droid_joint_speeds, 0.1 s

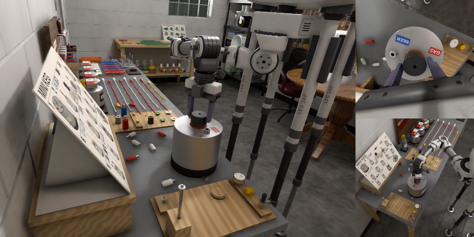R joints 60 89 -78 130 96 -99 -128, 602 30 196, 0 1 -100, -31 95 1, 63. Torso joints 656. Base. Camera 1104 533 518, -57 -70 -43, -80 60 7

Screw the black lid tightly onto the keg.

[0.00, 0.00, 0.00, 0.00, 0.00, 0.00, 0.00, 0.55, 0.000, 0.000, 0.000, 0.00]
